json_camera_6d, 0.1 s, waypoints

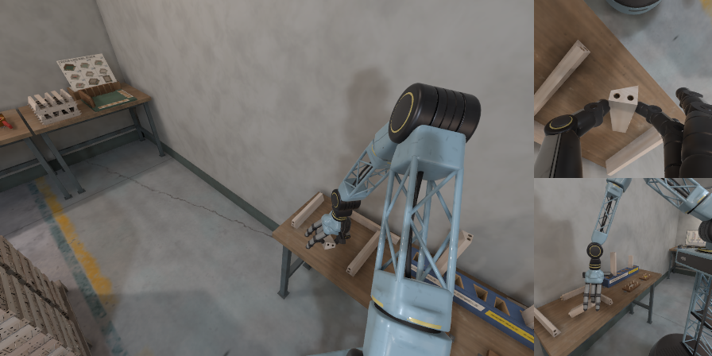R 277 276 1082, -4 72 69, -100 -4 -1, 38, tips 0 -33 176, 30 95 176, 0 28 178, -30 95 177. Base. Camera 1021, 0 -77 -64
{"arm": {"position": [0.277, 0.276, 1.082], "rotation": [-0.019, 0.693, -0.720, -0.999, -0.038, -0.011], "gripper": 0.038, "thumb": [0.000, -0.033, 0.176], "index": [0.030, 0.095, 0.176], "middle": [0.000, 0.028, 0.178], "ring": [-0.030, 0.095, 0.177]}, "base": [0.000, 0.000, 0.000]}

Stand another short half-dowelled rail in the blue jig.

{"arm": {"position": [0.278, 0.224, 1.084], "rotation": [-0.022, 0.537, -0.843, -0.999, -0.047, -0.003], "gripper": 0.023, "thumb": [0.000, -0.023, 0.173], "index": [0.030, 0.096, 0.176], "middle": [0.000, 0.013, 0.173], "ring": [-0.030, 0.094, 0.177]}, "base": [0.000, 0.000, 0.000]}
